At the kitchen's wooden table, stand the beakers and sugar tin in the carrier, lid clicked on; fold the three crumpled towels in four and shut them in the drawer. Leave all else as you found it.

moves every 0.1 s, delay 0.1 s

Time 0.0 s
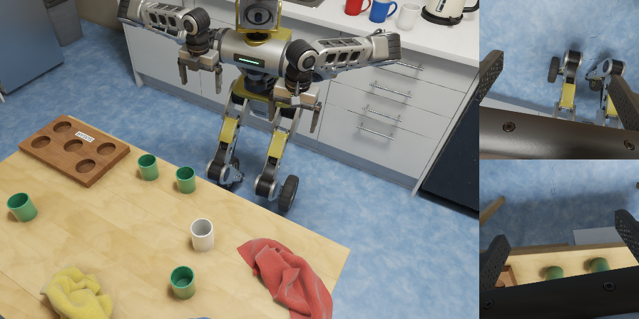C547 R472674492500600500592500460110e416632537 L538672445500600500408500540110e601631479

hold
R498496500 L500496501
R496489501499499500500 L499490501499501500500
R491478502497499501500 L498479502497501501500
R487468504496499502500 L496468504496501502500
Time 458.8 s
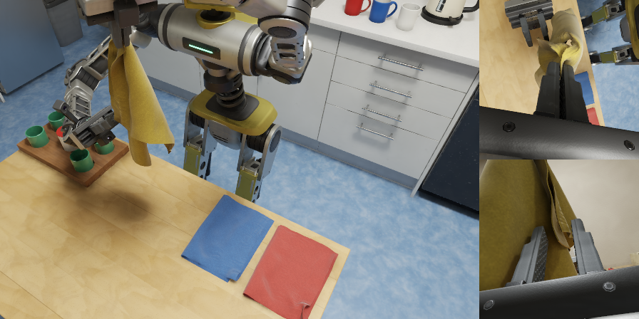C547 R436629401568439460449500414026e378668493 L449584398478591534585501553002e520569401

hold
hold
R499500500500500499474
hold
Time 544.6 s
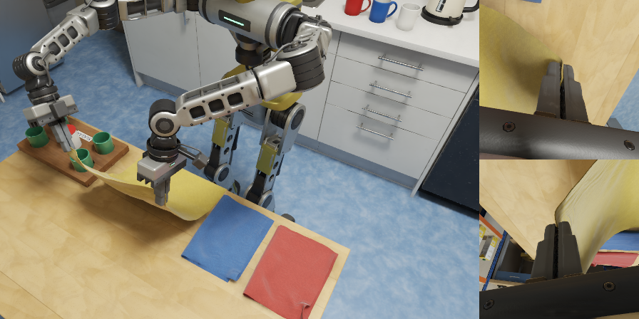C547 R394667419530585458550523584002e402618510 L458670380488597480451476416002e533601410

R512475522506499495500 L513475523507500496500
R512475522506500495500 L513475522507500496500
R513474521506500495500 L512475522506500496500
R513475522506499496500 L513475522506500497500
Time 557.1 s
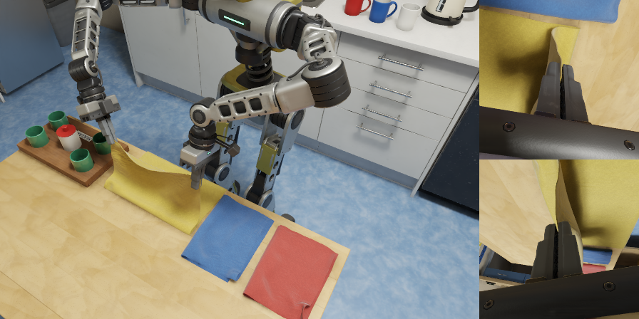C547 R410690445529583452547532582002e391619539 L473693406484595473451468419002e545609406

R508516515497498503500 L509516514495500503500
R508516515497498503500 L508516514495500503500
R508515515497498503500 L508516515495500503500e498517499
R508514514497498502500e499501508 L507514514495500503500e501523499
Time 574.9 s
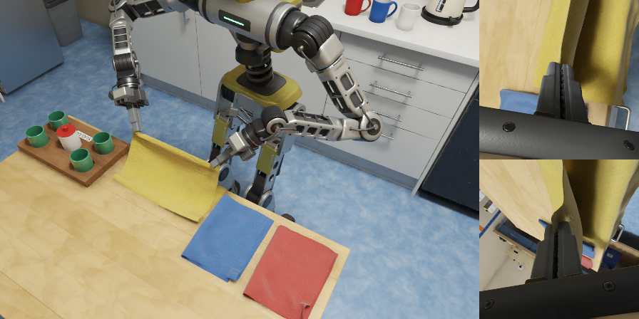C547 R423693462521566428539562568002e398648572 L483693426426566484541562567002e591678449

R493477491515503497500 L496477490511497488500
R494476492515504497500 L496476491511497488500
R495474494514503496500 L497475492511498490500
R496472496513502495500 L499473495511498491500e467490474
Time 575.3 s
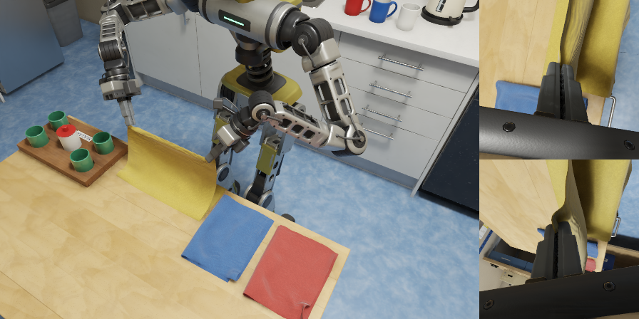C547 R420681457523580445547541579002e394645557 L480681422441580494547541578002e572675430

R497470499511501495500 L500471498510499494500e473486476
R498469501509500494500 L500469499510500496500e485477474
R500468502508500493500 L502468501510501497500e494469473
R501466502507500493500 L503466502510501497500e498466475
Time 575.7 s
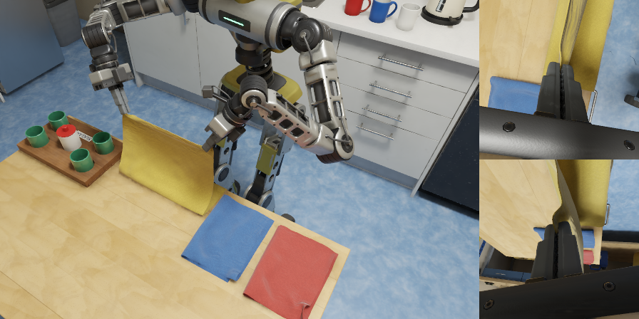C547 R420668457531585457550524583002e392640548 L480668421447585506549524584002e564666419

R500466503507499493500 L503466502510500497500e498465478
R500467503507499493500 L502467502510500497500e499465481
R501467503507500493500 L502467503511501497500e500467484
R501467504507500494500 L503466504511501498500e500468487
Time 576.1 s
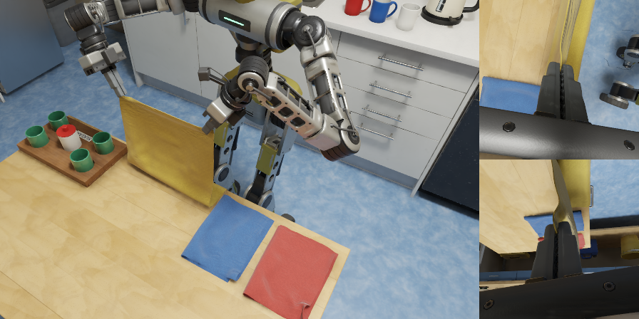C547 R421655458540585465551511585002e391636544 L481655423450585517550512586002e563655413

R502467505505500495500 L504466504508500499500e500472490
R503467506503500496500 L504467505505500500500e498476492
R503467508501500497500 L504468507503500501500e500475493
R503467509500500498500 L504468507502500502500e501477495
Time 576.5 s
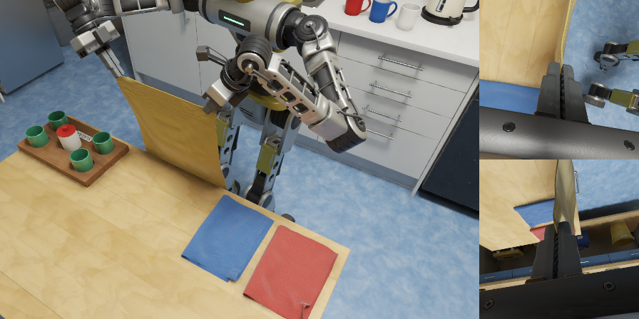C547 R422638461547583471551500586002e391628539 L482638425452583528551501586002e562640407

R504467509499500498500 L505467508502500502500e497481496
R505468508499500498500 L505467508502500502500e495482496
R504470508499500498500 L505469508e500477497
R504470508499500498500 L505470507502500502500e501477498
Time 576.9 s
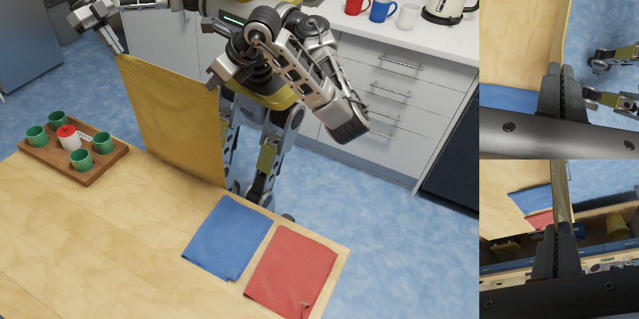C547 R424626464550581470551500586002e391624538 L484626428450581529551501586002e561634406

R503473508e500484503 L504473507
R503477506500500499500e501480503 L503477506502500501500
R502480505499500498500e501483503 L502480505501500501500
R502485504 L502485503501500501500e500489499
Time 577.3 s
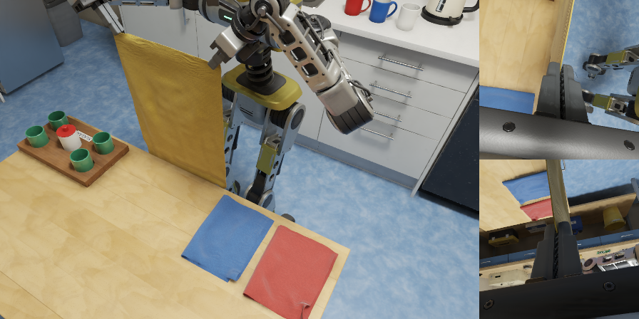C547 R426613468552580469551500586002e391615539 L486613432448580531551500586002e559625405

R501488503e500495502 L502488502e506487501
R501493502e501497498 L502492502e505490500
R500497501 Le504494501
R499499500
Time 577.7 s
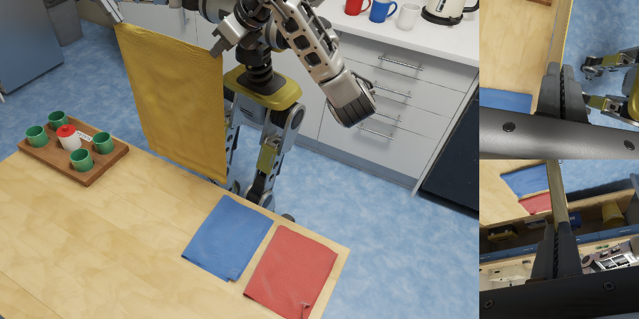C547 R427608469553579468551500586002e391614539 L487608433447579532551500586002e561620405

L500500499
hold
hold
hold
L500500500500500500500
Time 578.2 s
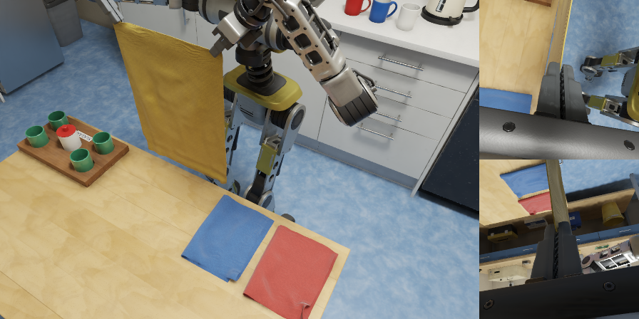C547 R427608469553579468551500586002e391614539 L487608433447579532551500586002e561620405

hold
hold
hold
hold
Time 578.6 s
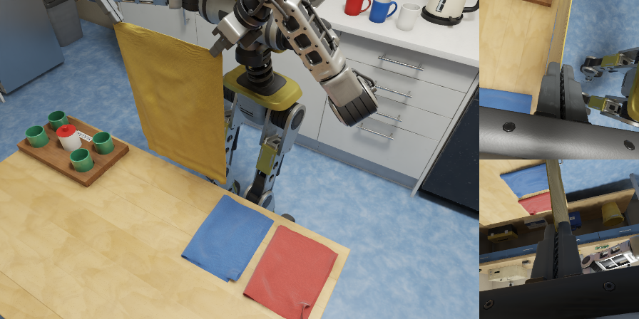C547 R427608469553579468551500586002e391614539 L487608433447579532551500586002e561620405

hold
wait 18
R501501502 L501501501
R502503504 L502503502
R502505505 L503505504
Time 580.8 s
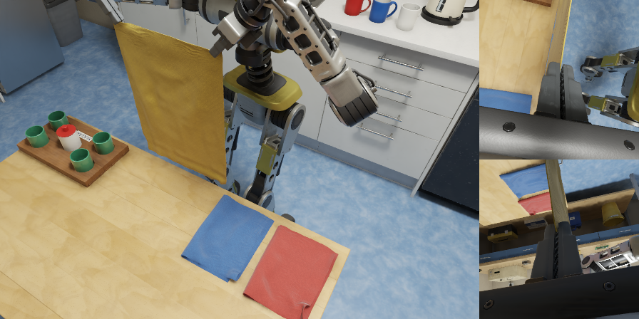C547 R427609469553579468551500586002e391614539 L487609433447579532551500586002e561620405

R502506505 L504507505
R501509503 L503509503
R500511501 L501511500
R497512497 L498511495
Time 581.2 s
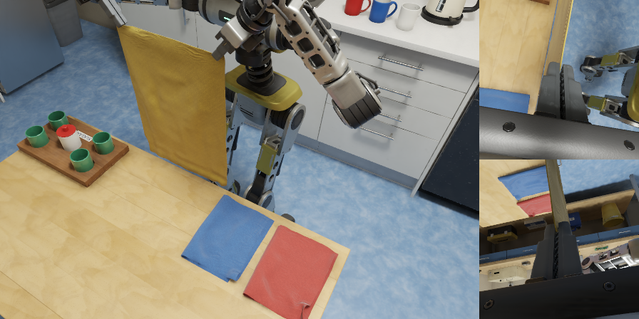C547 R428612471553579468551500586002e391616542 L488612435447579532551500586002e564622405

R494511492 L496510491
R492508486 L493508486
R490505483 L491506482
R489504481 L490505480
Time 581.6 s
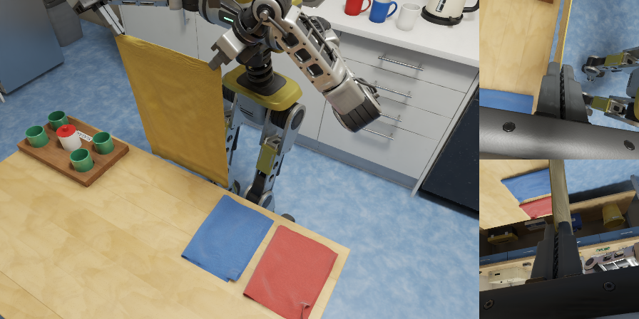C547 R425616466553579469551500586002e391618541 L486616431447579532551500586002e564625406

R488503480 L489503480
R488504480 L489503479
R488505480 L489505479
R488506480 L489507480
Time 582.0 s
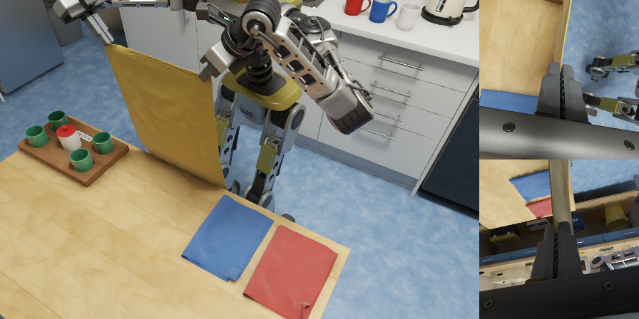C547 R420618458553579469551500586002e392617534 L481618422447579532551500586002e561626405

R489507481 L490507480
R489508481 L490508480
R489509481500500500500 L490509480
R489510482 L490511481
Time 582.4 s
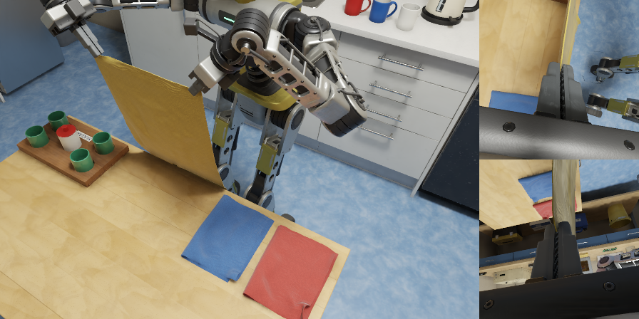C547 R415622448553579469551500586002e394617526 L475622413447579532551500586002e556628405

R489512482 L490512482
R490514483499500501500 L491513483499499500500
R490515485498500502500 L492515483498499501500
R491516486 L492516485497500501500
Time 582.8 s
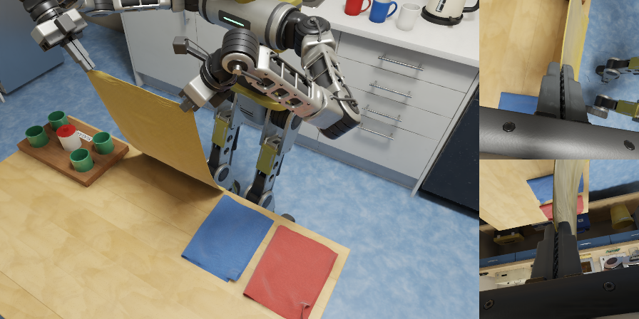C547 R411627442553579468551501586002e396618522 L471627406447579531551501586002e554629405

R491518486498501501500 L492517485497500501500
R491518486498501502500 L492518485498500501500
R492518486498500502500 L492518486498500501500
R492518486498500502500 L493518485497500501500
